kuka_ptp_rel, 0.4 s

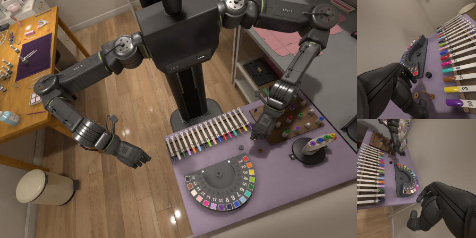R joints 71 87 -67 123 100 -58 -15, 424 -293 214, 0 0 -100, 67 74 0, 12, tips 14 21 90, 15 56 91, 5 37 62, -8 34 55, -18 32 50. L joints 62 64 -85 120 67 -37 4, 443 152 65, 4 -7 -100, -57 81 -8, 26, tips 13 -7 94, 14 -56 92, 5 -37 63, -9 -34 55, -18 -32 50. Torso joints 695. Base. Camera 684 -107 809, -51 -2 -86, 30 93 -20

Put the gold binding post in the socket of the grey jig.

R: GRIP(0.0)
R: SET_thumb({thumb_x 1.7, thumb_y 10.7, thumb_z -2.3})
R: SET_index({index_x 1.5, index_y -6.6, index_z -2.8})
R: SET_middle({middle_x 0.5, middle_y -0.1, middle_z -2.4})
R: SET_ring({ring_x -0.2, ring_y -0.1, ring_z -0.5})
L: PTP_REL {A1 0.00, A2 -0.12, A3 -0.66, A4 -0.28, A5 -0.47, A6 0.59, A7 0.17}
L: GRIP(9.1)
L: SET_thumb({thumb_x 1.5, thumb_y -12.7, thumb_z -0.9})
L: SET_index({index_x 0.6, index_y 1.6, index_z 0.1})
